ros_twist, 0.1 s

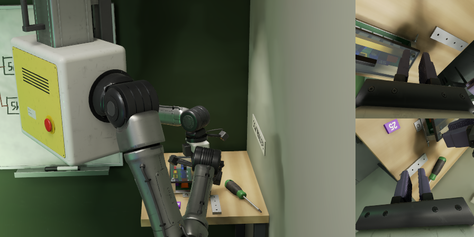R 362 -107 103, 38 52 -76, 64 45 63, 16. L 448 18 85, 2 -10 -99, -36 -93 9, 20. Base. Camera -624 -1296 884, 56 75 -34, 80 -61 -2

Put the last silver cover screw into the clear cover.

right_twist: {linear: {x: 0.000, y: 0.000, z: 0.000}, angular: {x: 0.00, y: 0.00, z: 0.00}}
right_gripper: {position: 0.016}
left_twist: {linear: {x: 0.053, y: -0.058, z: -0.014}, angular: {x: 0.24, y: 0.00, z: -0.61}}
left_gripper: {position: 0.020}
cmd_vel: {linear: {x: 0.000, y: 0.000}, angular: {z: 0.00}}
